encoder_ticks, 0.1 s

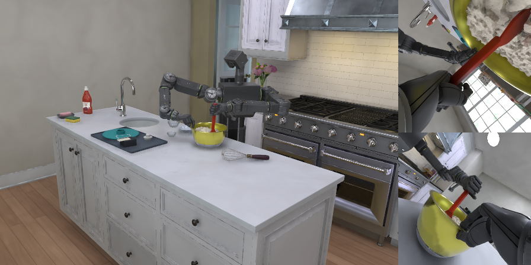R joints 22 113 -55 105 16 61 59, 374 -386 110, 30 53 -79, 38 69 61, 0, tips 14 30 104, 19 40 104, 6 43 104, -8 37 47, -18 35 42. L joints 86 2 -88 101 9 -25 -15, 443 -284 214, 79 -61 -3, 61 79 6, 0, tips 29 -55 86, 17 -35 53, 5 -34 54, -8 -32 49, -19 -31 46. Torso joints 704. Base. Camera 2445 -728 711, -94 17 -29, 18 98 2
2302,3335,1427,3244,2229,2746,2725,0,14,30,104,19,40,104,6,43,104,-8,37,47,-18,35,42,3023,2072,1047,3200,2153,1762,1880,0,29,-55,86,17,-35,53,5,-34,54,-8,-32,49,-19,-31,46,704,0,0,2048

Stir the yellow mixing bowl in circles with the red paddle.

2302,3335,1427,3245,2232,2745,2725,0,24,61,88,15,23,94,3,28,94,-8,37,47,-18,35,42,3017,1987,1053,3117,2147,1745,1881,0,29,-55,86,17,-36,53,5,-34,53,-8,-33,48,-20,-35,41,704,0,0,2048
